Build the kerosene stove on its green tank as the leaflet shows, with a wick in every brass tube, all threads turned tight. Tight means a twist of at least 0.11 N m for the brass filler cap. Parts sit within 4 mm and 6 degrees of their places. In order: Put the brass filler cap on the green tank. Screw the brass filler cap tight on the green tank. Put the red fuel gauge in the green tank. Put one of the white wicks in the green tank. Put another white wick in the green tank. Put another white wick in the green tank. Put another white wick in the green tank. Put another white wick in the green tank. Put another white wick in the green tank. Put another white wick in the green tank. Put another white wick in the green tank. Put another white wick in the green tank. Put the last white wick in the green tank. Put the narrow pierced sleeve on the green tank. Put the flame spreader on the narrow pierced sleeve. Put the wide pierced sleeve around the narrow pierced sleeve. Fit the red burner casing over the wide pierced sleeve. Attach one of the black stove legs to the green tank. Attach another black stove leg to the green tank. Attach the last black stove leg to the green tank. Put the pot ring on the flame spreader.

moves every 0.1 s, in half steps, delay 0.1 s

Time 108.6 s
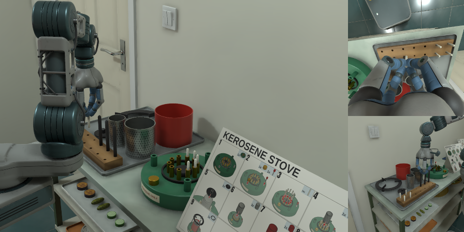C523 R431642590500600500528500596003t500490657i511500657m500512657r489500658e427553522

R571492417498518499500
R577492423498518499500
R581490431498518499500
R589490441497518501500
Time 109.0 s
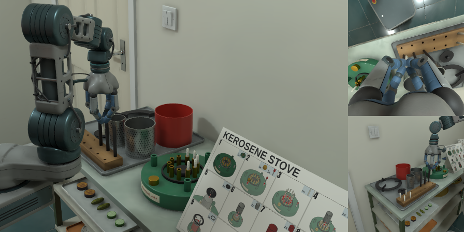C523 R447640572500600501540499592003t500490657i511500657m500512657r489500658e426552506

R597490451500518500500
R602490461500518500500e524502504
R605490468498518499500e534506513
R606492474498516499500
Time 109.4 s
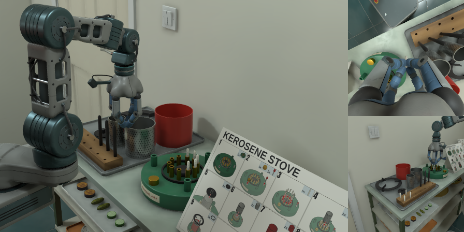C523 R467638561499600500552500585003t500490657i511500657m500512657r489500658e428552504

R606492476499516497500
R605490475499518497500
R603492474501518498500
R596500477501516498500
